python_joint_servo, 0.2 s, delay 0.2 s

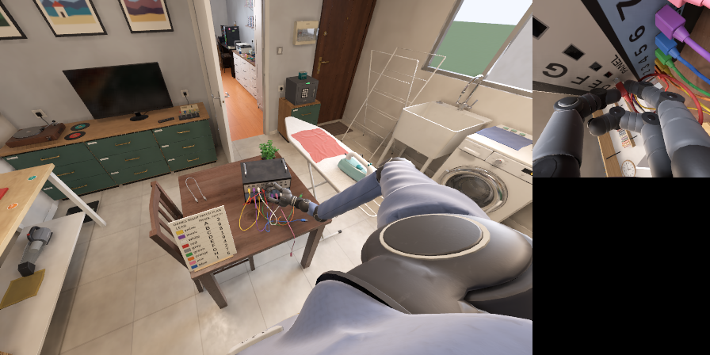R joints 45 59 -111 78 59 12 -62, 781 -456 898, 87 50 -2, -33 54 -77, 0, tips 0 -11 168, 15 13 176, -15 -25 119. Torso joints 918. Base. Camera 123 -53 1739, 61 -39 -69, -54 -84 0
arm.servo_j([0.792, 1.037, -1.935, 1.365, 1.032, 0.216, -1.081])
arm.gripper.move(0.000)
arm.move_thumb(0.000, -0.011, 0.168)
arm.move_index(0.015, 0.013, 0.176)
arm.move_middle(-0.015, -0.025, 0.119)
torso.move(0.918)
base.move(0.000, 0.000, 0.000)

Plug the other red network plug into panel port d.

arm.servo_j([0.806, 1.048, -1.939, 1.400, 1.003, 0.171, -1.117])
arm.move_thumb(0.000, 0.000, 0.162)
arm.move_index(0.015, -0.008, 0.166)
